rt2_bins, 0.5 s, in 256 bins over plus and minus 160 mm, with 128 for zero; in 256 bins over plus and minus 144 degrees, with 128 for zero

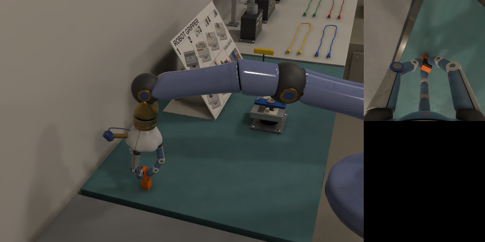R 693 228 59, 11 3 -99, -4 -100 -4, 16, tips 0 -13 147, 15 8 147, -15 9 147. Camera 235 1071 817, 32 -78 -54, -94 -35 -4

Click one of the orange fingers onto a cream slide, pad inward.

0 128 128 128 128 128 128 255 128 137 123 114 121 119 142 121 119
